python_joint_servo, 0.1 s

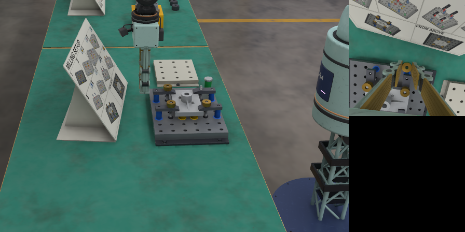R joints -3 48 103 0 28 3, 809 47 93, 1 0 -100, 1 -100 0, 30. Torso joints 221. Camera 902 1644 904, -11 -86 -50, -99 11 3
arm.servo_j([-0.059, 0.838, 1.806, 0.002, 0.489, 0.048])
arm.gripper.move(0.030)
torso.move(0.221)

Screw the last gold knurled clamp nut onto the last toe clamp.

arm.servo_j([-0.061, 0.792, 1.836, -0.002, 0.513, -0.165])
arm.gripper.move(0.000)
